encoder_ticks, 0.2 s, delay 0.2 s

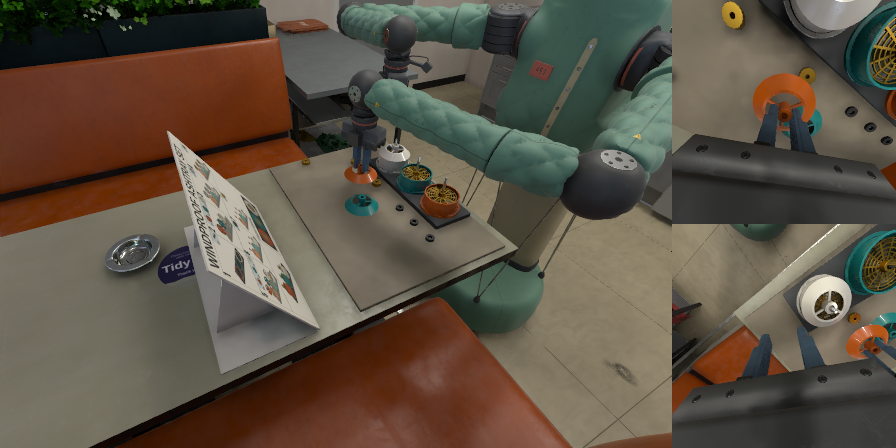R joints 84 64 -77 136 93 -97 102, 541 -257 914, 0 0 -100, 50 86 0, 36. L joints 83 13 -85 95 83 -94 96, 726 -161 840, 1 0 -100, -26 97 0, 17. Torso joints 643. Base. Camera 1242 450 1351, -43 -60 -68, -82 57 1
3007,2774,1169,3592,3110,943,3208,36,2996,2199,1082,3130,2993,982,3144,17,643,0,0,2048

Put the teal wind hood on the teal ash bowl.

3000,2725,1158,3545,3088,946,3208,36,3013,2299,1107,3264,3032,952,3178,0,643,0,0,2048
